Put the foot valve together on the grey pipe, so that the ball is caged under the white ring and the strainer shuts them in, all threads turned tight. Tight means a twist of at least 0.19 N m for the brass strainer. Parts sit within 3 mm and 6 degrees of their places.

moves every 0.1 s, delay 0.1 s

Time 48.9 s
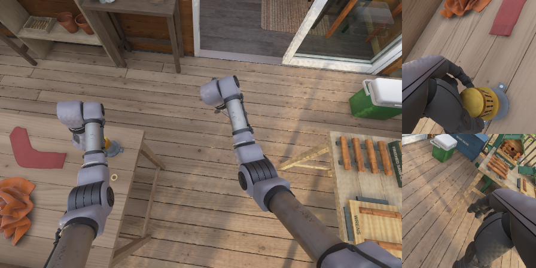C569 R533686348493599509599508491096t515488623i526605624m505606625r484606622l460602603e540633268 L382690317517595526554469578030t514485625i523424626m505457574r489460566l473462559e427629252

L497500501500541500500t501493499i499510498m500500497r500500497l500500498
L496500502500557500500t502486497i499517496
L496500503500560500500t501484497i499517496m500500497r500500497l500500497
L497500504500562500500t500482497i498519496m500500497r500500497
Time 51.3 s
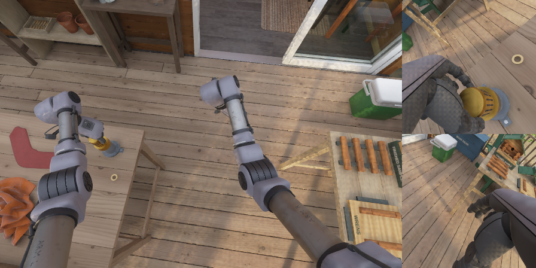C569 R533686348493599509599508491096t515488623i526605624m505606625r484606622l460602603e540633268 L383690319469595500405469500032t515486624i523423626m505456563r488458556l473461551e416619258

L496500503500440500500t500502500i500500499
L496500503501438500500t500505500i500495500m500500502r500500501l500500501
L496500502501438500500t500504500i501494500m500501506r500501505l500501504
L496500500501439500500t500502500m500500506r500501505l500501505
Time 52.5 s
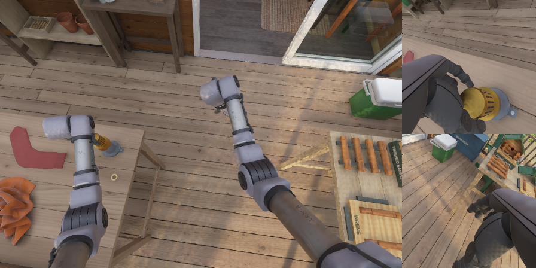C569 R532686348493599509599508491096t515488623i526605624m505606625r484606622l460602603e540632268 L380690317527595485583469454037t515489624i524418626m505456574r489460566l473463559e423638239

L501500495499439500500
L502501496499439500500t500497500i500504500
L502500496499439500500t500493500i499507500
L503500498499457500500t500490500i499510500
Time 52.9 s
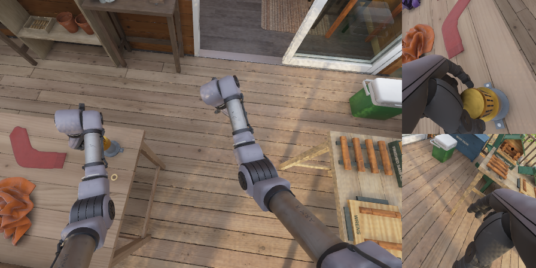C569 R533686348493599509599508491096t515488623i526605624m505606625r484606622l460602603e540633268 L381690317529595511589469533033t515487624i523421626m505456574r489460566l473463559e427635246

L501500499499480500500t500501500
L500500499t502497500i500504499
Lt502489499i499510498m500500497r500500497l500500498
Lt502482497i499514496
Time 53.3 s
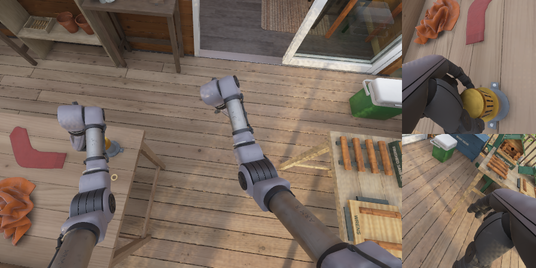C569 R533687348493599509599508491096t515488623i526605624m505606625r484606622l460602603e540633268 L381690317526595516582469548031t515487625i523425626m505456573r489460565l473462559e427633248

Li499514497m500500497r500500497l500500497
Lt501481497i498517497m500500497r500500497
L499500501500517500500m500500497l500500498
L498500502500541499500m500500497r500500497l500500498
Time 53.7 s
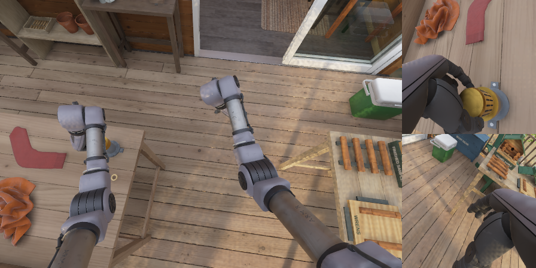C569 R532686348493599509599508491096t515488623i526605624m505606625r484606622l460602603e540633268 L381690317527595513586470541029t514484624i523425626m505456569r489460561l473462556e427634247

L497500503500556499500i499517496m500500497r500499497l500500498
L498500503500560499500
L499500504501562500500m500500497r500499497l500499498
L499500504501563499500
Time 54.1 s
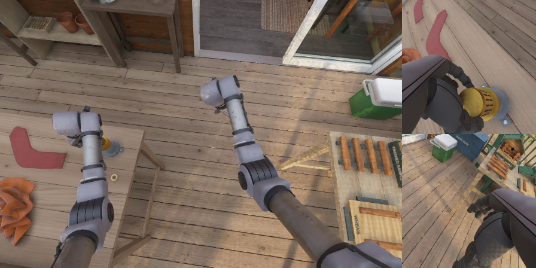C569 R533686348493599509599508491096t515488623i526605624m505606625r484606622l460602603e540633268 L381690318528595488588469464029t514485624i523425626m505456566r488459558l473462554e424637240

L500500504500561499500
L501500503500561499500m500499498r500499499l500499498
L502500503500562499500
L502500502500561499500
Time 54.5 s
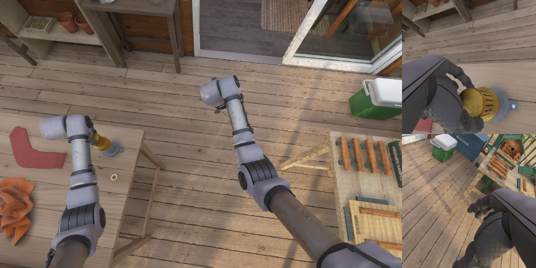C569 R533686348493599509599508491096t515488623i526605624m505606625r484606622l460602603e540633268 L381690318509595470528469409029t514485624i523425625m505455563r488458556l472461551e418636238

L503500502500561500500
L503500501500561500500
L503500500499561499500
L503500499499562499500
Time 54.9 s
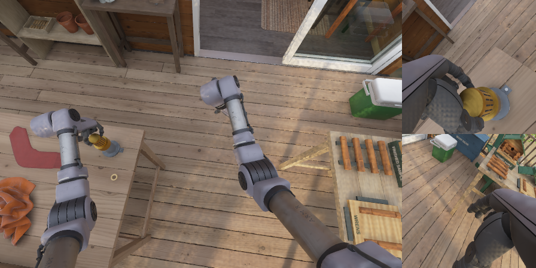C569 R533687348493599509599508491096t515488623i526605624m505606625r484606622l460602603e540633268 L382690319483595474449469420030t515485624i523425625m505455563r488458556l472461551e415630245

L503500498499562500500
L503500498500561500500
L502500497499561500500
L501499496499561500500t501483497i499515497l500499500
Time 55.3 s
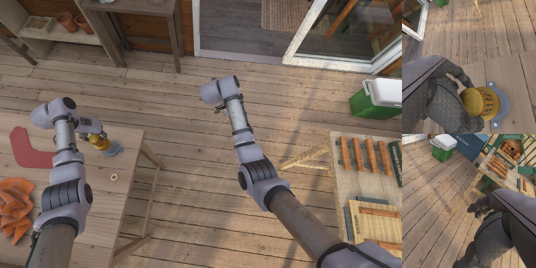C569 R533687348493599509599508491096t515488623i526605624m505606625r484606622l460602603e540633268 L382690319469595497406469488029t515484624i523425625m505455563r488458556l472461551e415621256

L501499498499545500500t500493499i499507499
Lt500501500i500501500l500501500
L500500502500488501500i500499500l500501500
L499500503500459501500t500501500
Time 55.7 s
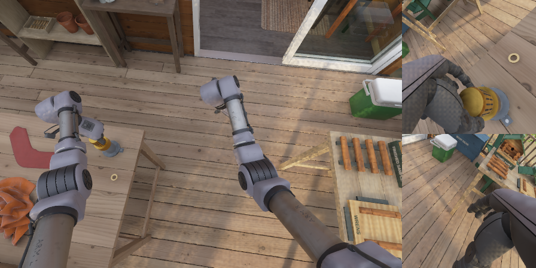C569 R533686348493599509599508491096t515488623i526605624m505606625r484606622l460602603e540633268 L383690319470595506407469518032t515486624i523423626m505455563r488458556l472461551e417617260

L497500503500443500500t500501500
L496500503500439500500t500502500i500499500
L496500503500438500500t500505500i500496500m500500502r500501502l500500501
L496500502500439500500t500503500i500495500m500501506r500501505l500501504
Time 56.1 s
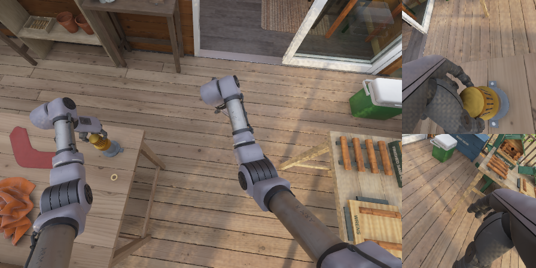C569 R533686348493599509599508491096t515488623i526605624m505606625r484606622l460602603e540632268 L382690319475595481424468443035t515488624i523421626m505455563r488458556l473461551e414626250

L496500501501438500500i500497500m500502507r500502506l500501505
L496501500501438500500i500499500m500501507r500502506l500501505
L496501499501439500500m500500505r500501505l500501505
L496500498500439500500t500499500m500500504
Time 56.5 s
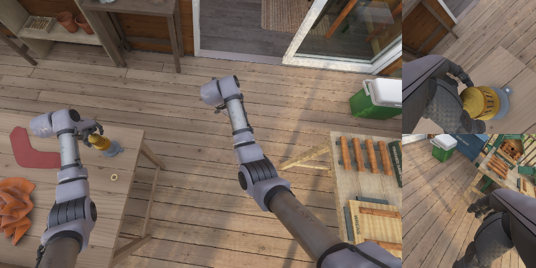C569 R533687348493599509599508491096t515488623i526605624m505606625r484606622l460602603e540632268 L381690319495595469486469406037t515490624i524418626m505457571r489460563l473462556e415632242

L497500497500438500500r500500502l500500502
L497500497500439500500
L499501496500439500500r500500501
L499501496500440500500
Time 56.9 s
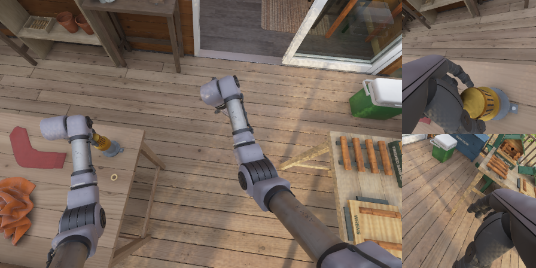C569 R533686348493599509599508491096t515488623i526605624m505606625r484606622l460602603e540632268 L380690318524595480571469437037t515489624i524418626m505457574r489460566l473463559e421638238

L501501495500439500500
L501500496499438500500
L502500496499439500500
L503499497499438500500i500501500
